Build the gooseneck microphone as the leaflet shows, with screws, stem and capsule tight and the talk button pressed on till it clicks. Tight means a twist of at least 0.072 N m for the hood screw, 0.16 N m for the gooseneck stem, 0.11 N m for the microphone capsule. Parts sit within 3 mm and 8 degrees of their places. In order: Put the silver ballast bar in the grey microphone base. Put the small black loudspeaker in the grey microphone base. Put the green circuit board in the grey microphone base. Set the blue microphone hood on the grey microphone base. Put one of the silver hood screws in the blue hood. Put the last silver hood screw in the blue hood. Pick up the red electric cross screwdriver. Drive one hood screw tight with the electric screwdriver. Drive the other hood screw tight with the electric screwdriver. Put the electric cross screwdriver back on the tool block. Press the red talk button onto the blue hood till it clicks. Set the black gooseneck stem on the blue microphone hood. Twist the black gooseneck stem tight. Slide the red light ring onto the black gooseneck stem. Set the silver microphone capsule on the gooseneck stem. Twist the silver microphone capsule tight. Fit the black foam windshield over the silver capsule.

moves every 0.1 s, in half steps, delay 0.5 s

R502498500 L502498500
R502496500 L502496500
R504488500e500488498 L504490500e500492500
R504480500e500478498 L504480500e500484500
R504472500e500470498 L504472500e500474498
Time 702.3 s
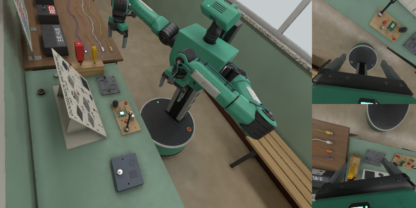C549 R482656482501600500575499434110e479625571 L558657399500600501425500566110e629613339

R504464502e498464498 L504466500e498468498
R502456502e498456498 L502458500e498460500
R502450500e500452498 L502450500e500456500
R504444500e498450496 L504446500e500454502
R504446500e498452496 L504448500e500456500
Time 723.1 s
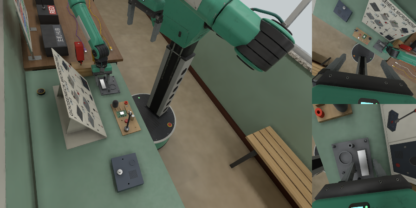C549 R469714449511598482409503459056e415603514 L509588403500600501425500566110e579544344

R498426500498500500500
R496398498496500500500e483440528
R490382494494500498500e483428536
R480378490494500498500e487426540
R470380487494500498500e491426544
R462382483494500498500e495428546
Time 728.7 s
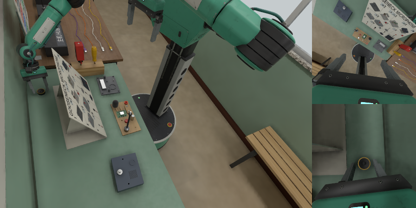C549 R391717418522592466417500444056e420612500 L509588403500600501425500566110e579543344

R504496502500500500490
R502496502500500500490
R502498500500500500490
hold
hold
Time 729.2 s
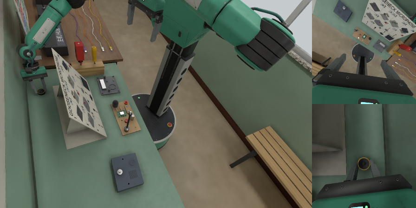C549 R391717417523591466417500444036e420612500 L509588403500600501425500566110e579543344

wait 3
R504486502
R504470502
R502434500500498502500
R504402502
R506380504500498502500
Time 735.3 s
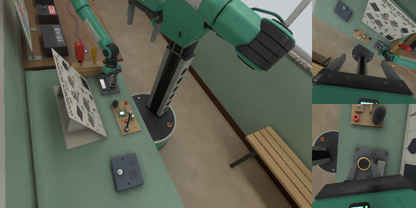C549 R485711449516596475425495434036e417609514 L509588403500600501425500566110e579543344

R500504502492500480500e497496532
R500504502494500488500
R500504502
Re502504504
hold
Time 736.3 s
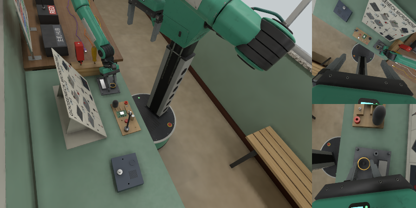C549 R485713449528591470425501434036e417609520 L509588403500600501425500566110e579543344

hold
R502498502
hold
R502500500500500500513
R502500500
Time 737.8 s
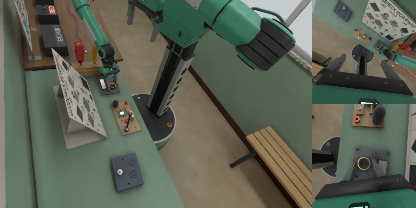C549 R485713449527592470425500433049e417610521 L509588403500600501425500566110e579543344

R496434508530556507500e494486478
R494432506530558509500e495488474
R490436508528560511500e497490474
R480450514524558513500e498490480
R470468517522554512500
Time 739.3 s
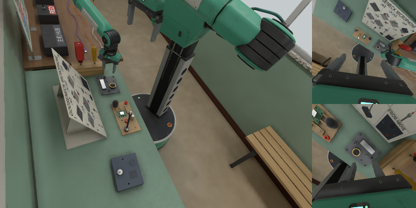C549 R477687454500600500402500520049e415604516 L509588403500600501425500566110e579543344

B501535509
B501544511
B500551513
B501557514
R502498504 B501563516
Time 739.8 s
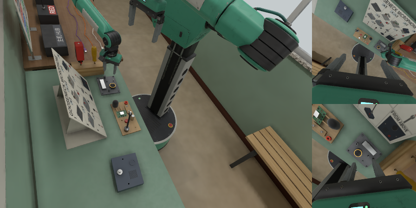C549 R479687451500600500402500519049e417604514 L511588401501600501424500565110e582543342

B501567517
B500568517
B501568517
B501568517
B501565517
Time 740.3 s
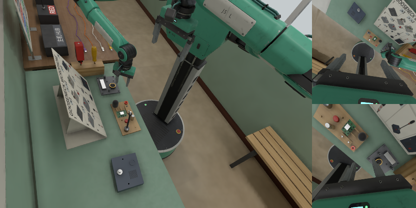C549 R505687426500600500401500514049e440604484 L539588378500600501421500561110e614543322

B500560516
B501554514
B501547512
B501539510
B500529507
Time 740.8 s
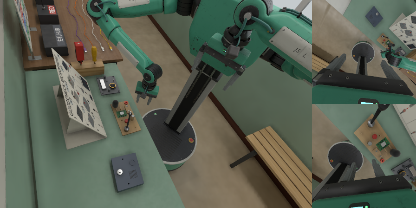C549 R534687400500600501400500508049e462604459 L571588354500600501418500557110e644543305

B500519505
B500509503
hold
hold
hold
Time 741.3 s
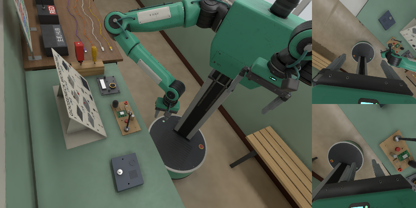C549 R559687381499600501400499503049e487605433 L599588336500600501415499553110e677543290

hold
hold
R498482502500504500481
R486466506502508496500
R458456515506520492500
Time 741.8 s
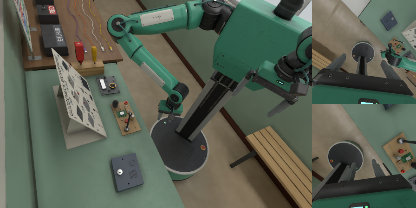C549 R560687380500600500400500503049e489604431 L600588335500600501415500552110e680543289

R427456526508532490500
R407466532510538488500
R397478536512540486500e488450596
R393490536514540488500
R391500534516540488500
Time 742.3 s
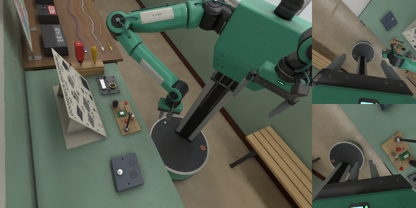C549 R556681381502600503401502510030e487600436 L601588335500600501415499552110e680543289

R397520532516540490500
R403538530518538490500
R419562526518538492500
R436582521520538492500
R460594515520536494500e501534458
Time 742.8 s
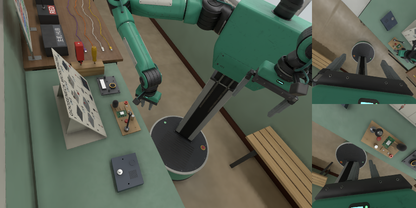C549 R531677389515598510410509543030e484590458 L600588335500600501415500552110e680543289

R478594510518532496500
R492574506512524498500
R500548504508514500500
R502522502
hold
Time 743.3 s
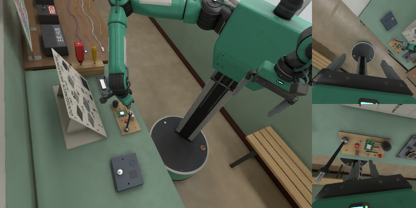C549 R508695396530593520435504576030e485593462 L600588335500600501415500552110e680543289

hold
R502496500500500500500
hold
hold
R504498500
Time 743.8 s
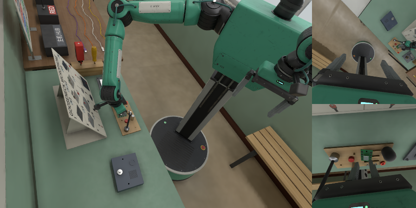C549 R506707397533591523444499583030e486599456 L600588335500600501415500552110e680543289

hold
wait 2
R500494502500502512506
R498492504499506526500
R500496510499512544500
R500502514497516558500
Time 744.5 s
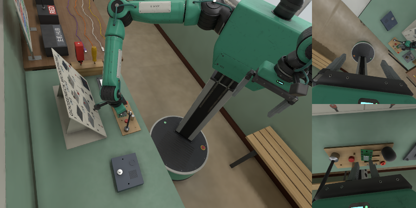C549 R507707397533591523444499583030e486599456 L600588335500600501415500552110e680543289

R500504508495514552500
R498506502495510534500
R498504500498504518500
hold
hold
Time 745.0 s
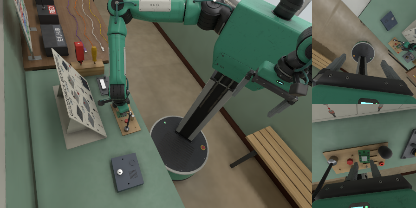C549 R506707398512597521451487586036e485597458 L600588335500600501415500552110e680543289

hold
hold
R502508502502500500500
R502516502
R502522502502500500500
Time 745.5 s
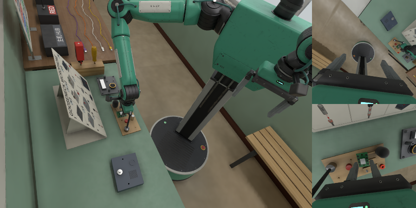C549 R505708399492598518460480589036e485598458 L600588335500600501415500552110e680543289

R502522502502500500500
R504518500
R504510500
hold
hold
hold
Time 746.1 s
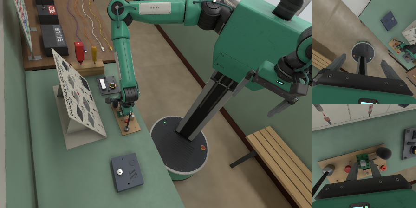C549 R505712399492598520460478589036e486599456 L600588335500600501415500552110e680543289

R502498500500500500464
hold
hold
hold
hold
hold
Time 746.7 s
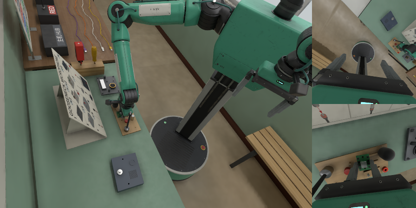C549 R506714399492598520460478589028e486601455 L600588335500600501415500552110e680543289

R502486500
R500472504
R496440516498500500500
R489414532494500498500e493444564
R475416563492500496500e500432594
R464434591492502496500
R458458609492502496500
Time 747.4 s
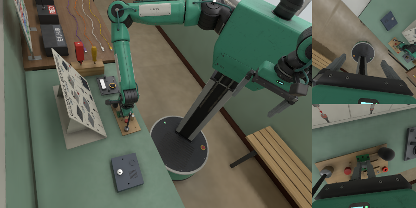C549 R505713399492598520460478589017e486600456 L600588335500600501415500552110e680543289

R454476613492500496500
R452490613492500496500
R452498613490500498500
R454508615490500498500
R456518613492500498500
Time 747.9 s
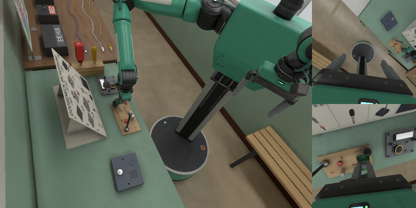C549 R499694414494599514460485590017e488583483 L600588335500600501415500552110e680543289

R458538601492500498500
R464552583492500498500
R479552552494500498500
R492540522
R500522506
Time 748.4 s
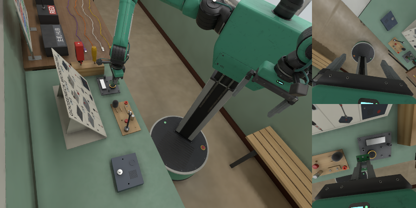C549 R487694441498600506459493591017e497573503 L600588335500600501415500552110e680543289

hold
hold
hold
hold
hold
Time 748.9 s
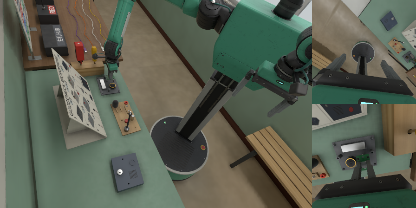C549 R479706460500600500459500591017e498572504 L600588335500600501415500552110e680543289

hold
hold
hold
hold
R504498500
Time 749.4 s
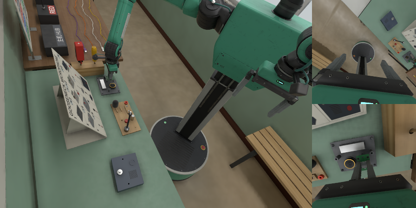C549 R479707460500600501459499591017e498572504 L600588335500600501415500552110e680543289

hold
R504496500
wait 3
R502500500
R504506500
R506510500
R506510500
R504508500498500498500
R504508500
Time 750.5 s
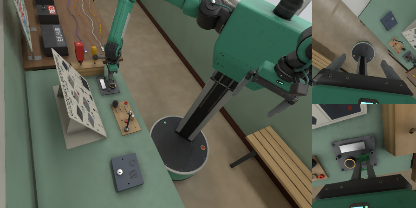C549 R479706460500600501459499591017e498572504 L600588335500600501415500552110e680543289

R504508500500500500500
R504508500
R502508500
R502510500
R502510500
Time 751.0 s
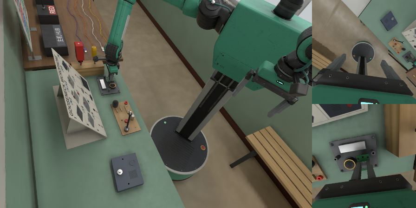C549 R480709460500600500459500591017e497574502 L600588335500600501415500552110e680543289

hold
hold
R502498500
hold
hold
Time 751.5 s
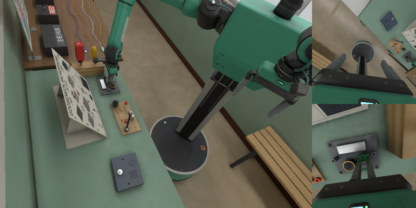C549 R480712460501600500459500591017e496575501 L600588335500600501415500552110e680543289

hold
hold
hold
R504498500500500500512
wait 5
R502480502
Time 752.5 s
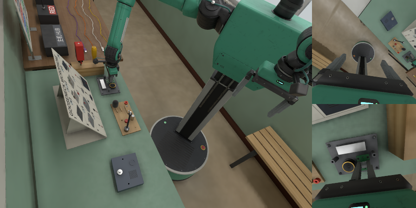C549 R480713460501600500459500591020e495576500 L600588335500600501415500552110e680543289

R502460496
R509438472
R517428442
R524434414
R526448395
R528462385
R529468381
